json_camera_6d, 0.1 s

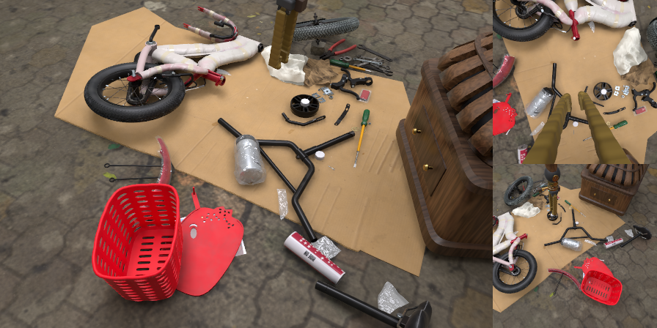R 103 -332 1300, -9 62 78, 60 -59 54, 20. Camera 1033, 1 -67 -74
{"arm": {"position": [0.103, -0.332, 1.300], "rotation": [-0.794, -0.517, 0.321, 0.601, -0.586, 0.543], "gripper": 0.020}}

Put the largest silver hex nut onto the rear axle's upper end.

{"arm": {"position": [0.117, -0.333, 1.312], "rotation": [-0.773, -0.543, 0.328, 0.629, -0.587, 0.509], "gripper": 0.020}}
